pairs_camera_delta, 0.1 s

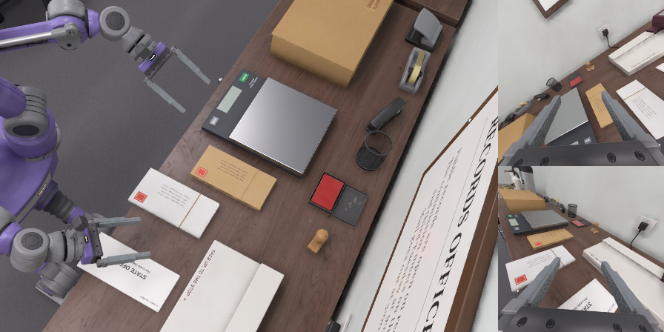R -253 167 1168, 83 -3 56, 35 81 -48, 80. L -134 -173 1213, 72 63 28, -65 76 -2, 80. Camera 1274, 10 -48 -87

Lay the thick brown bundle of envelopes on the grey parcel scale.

R: position x=+0 y=+0 z=+0 | L: position x=+28 y=+29 z=+17 rotation rx=+5.9 ry=+3.9 rz=+3.7 grip=-9
